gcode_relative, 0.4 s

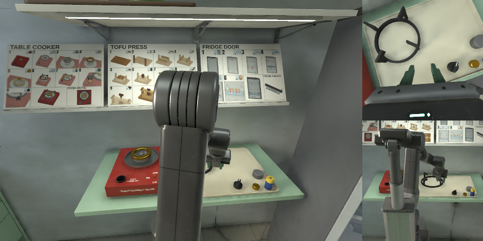R 541 -220 105, 42 -11 -90, -27 -96 -1, 43. Base. Head -5 24. Camera -77 -9 618, 91 -8 -41, -9 -100 0

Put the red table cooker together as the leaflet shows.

G91 G1 X-31.3 Y-86.6 Z-22.0 A-0.4 B-0.5 C-5.3 S43.3
